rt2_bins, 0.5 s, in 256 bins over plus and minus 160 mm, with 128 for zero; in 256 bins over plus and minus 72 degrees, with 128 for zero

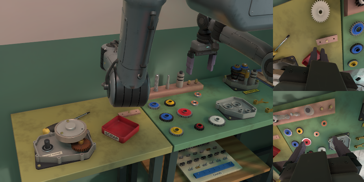R 429 -220 156, 0 0 -100, 0 -100 0, 94. L 420 130 71, 1 0 -100, -42 -91 0, 14. Base. Camera -480 511 682, 78 -38 -50, -41 -91 5

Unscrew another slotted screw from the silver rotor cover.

0 128 128 128 128 128 128 0 109 197 145 128 128 28 218 128 128 128
